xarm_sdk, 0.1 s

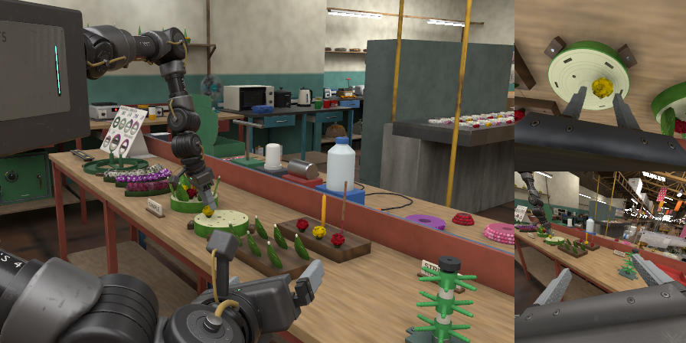R 642 -182 1123, 11 99 -7, 93 -8 35, 110. L 229 638 947, 25 23 -94, -69 72 0, 49. Camera 771 -732 1397, -26 94 -23, 96 27 1
right.set_servo_cartesian([641.7, -181.8, 1123.2, 101.2, -68.8, 163.3])
right.set_gripper_position(850)
left.set_servo_cartesian([229.4, 638.0, 947.4, -179.7, 20.0, -136.2])
left.set_gripper_position(376)

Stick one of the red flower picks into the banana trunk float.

right.set_servo_cartesian([642.0, -182.3, 1122.9, 101.1, -68.8, 163.3])
left.set_servo_cartesian([254.2, 635.6, 974.3, -180.2, 19.6, -140.2])
